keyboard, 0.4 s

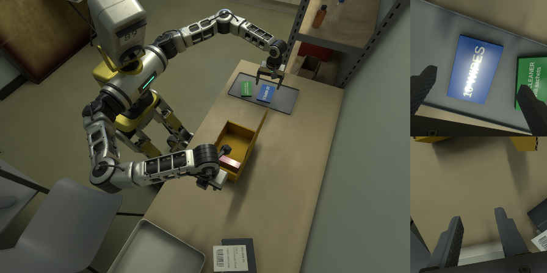R -20 697 225, 0 100 0, 87 0 -49, 39. L 285 807 781, 0 100 -1, -93 1 36, 97. Base. Camera 908, -4 86 51, 100 5 0

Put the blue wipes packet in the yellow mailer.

L> d9 f21 w14 e1
